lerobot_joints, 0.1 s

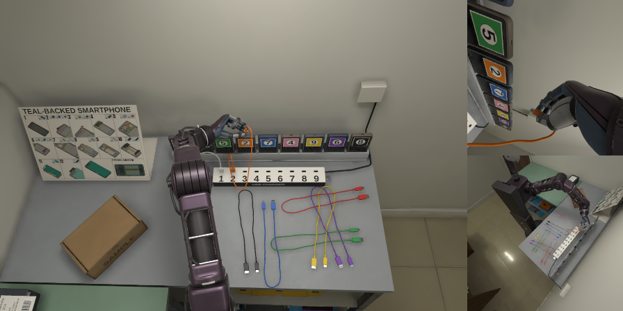R joints 0 124 -83 77 82 -67 57, -73 -705 248, -91 19 -38, -23 -97 7, 2, tips 12 32 104, 20 46 105, 6 47 105, -9 36 47, -18 35 43. Torso joints 668. Base. Camera -31 -13 1240, 0 -52 -85, -99 13 -8
{"j1.pos": -0.5, "j2.pos": 124.2, "j3.pos": -82.7, "j4.pos": 77.4, "j5.pos": 82.2, "j6.pos": -67.3, "j7.pos": 57.3, "grip.pos": 2, "thumb_x.pos": 12.0, "thumb_y.pos": 32.1, "thumb_z.pos": 104.1, "index_x.pos": 20.2, "index_y.pos": 45.8, "index_z.pos": 105.2, "middle_x.pos": 5.6, "middle_y.pos": 47.1, "middle_z.pos": 104.7, "ring_x.pos": -8.8, "ring_y.pos": 36.3, "ring_z.pos": 47.2, "little_x.pos": -18.4, "little_y.pos": 35.1, "little_z.pos": 42.7, "t1.pos": 668.2, "forward.pos": 0.0, "left.pos": 0.0, "turn_left.pos": 0.0}

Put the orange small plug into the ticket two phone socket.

{"j1.pos": -4.1, "j2.pos": 111.8, "j3.pos": -81.5, "j4.pos": 62.4, "j5.pos": 78.8, "j6.pos": -67.8, "j7.pos": 49.8, "grip.pos": 0, "thumb_x.pos": 14.1, "thumb_y.pos": 50.9, "thumb_z.pos": 96.1, "index_x.pos": 17.9, "index_y.pos": 37.0, "index_z.pos": 101.7, "middle_x.pos": 4.7, "middle_y.pos": 38.7, "middle_z.pos": 100.5, "ring_x.pos": -8.5, "ring_y.pos": 36.0, "ring_z.pos": 47.2, "little_x.pos": -17.8, "little_y.pos": 34.4, "little_z.pos": 43.2, "t1.pos": 668.3, "forward.pos": 0.0, "left.pos": 0.0, "turn_left.pos": 0.0}
